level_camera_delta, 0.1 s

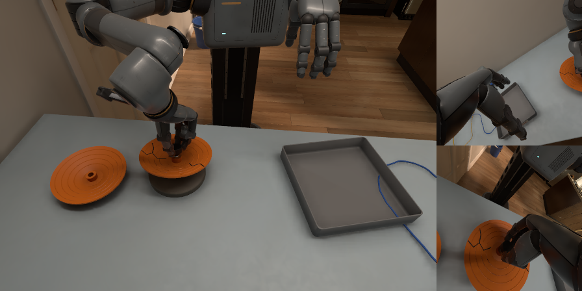R -96 433 405, -3 98 -20, 44 19 88, 21, tips 16 27 124, 25 66 125, 6 63 124, -13 42 57. L 156 241 471, 0 100 0, -9 0 100, 96, tips 17 13 122, 29 -106 123, 6 -107 125, -18 -107 121. Base. Camera 517, 0 73 69, 100 0 0

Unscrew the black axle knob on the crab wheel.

R499500501500502500485t502512497i499491498m500494497r500499501 L500500500 B500500500
